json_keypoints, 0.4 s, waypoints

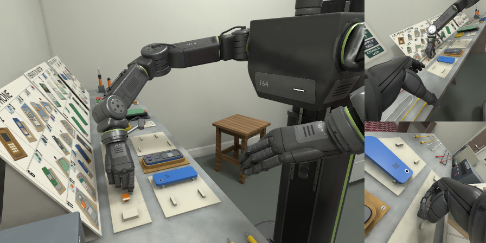R 568 -78 -2, 0 -1 -100, 15 99 -1, 6, tips 14 25 90, 15 52 91, 5 36 60, -8 34 54, -18 33 48. L 389 200 136, -9 -41 -91, -76 62 -21, 81, tips 13 10 103, 18 -89 104, 3 -90 105, -11 -90 102, -24 -88 86. Base. Camera 704 434 353, -47 -81 -34, -86 51 -3
{"right": {"points": [568.5, -76.9, 117.9, 566.4, -90.8, -2.0, 570.4, -64.6, -2.2], "thumb": [14.5, 25.0, 90.0], "index": [15.0, 51.8, 91.2], "middle": [5.2, 36.3, 60.5], "ring": [-8.1, 33.5, 53.7], "little": [-18.2, 33.0, 48.3]}, "left": {"points": [399.4, 250.0, 244.3, 350.5, 231.5, 125.2, 426.7, 169.3, 146.0], "thumb": [12.6, 10.4, 103.3], "index": [17.7, -89.0, 104.3], "middle": [3.3, -89.5, 105.2], "ring": [-10.5, -90.1, 102.1], "little": [-23.6, -87.9, 85.7]}, "base": [0.0, 0.0, 0.000]}

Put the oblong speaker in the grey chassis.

{"right": {"points": [567.8, -77.9, 134.2, 565.8, -90.5, 14.3, 569.5, -66.8, 14.1], "thumb": [14.3, 26.8, 89.5], "index": [15.3, 50.2, 90.5], "middle": [5.3, 36.4, 57.5], "ring": [-8.1, 34.5, 50.9], "little": [-17.2, 34.0, 46.3]}, "left": {"points": [399.5, 249.7, 244.3, 350.6, 231.3, 125.2, 426.8, 169.1, 145.9]}, "base": [0.1, -0.1, 0.000]}
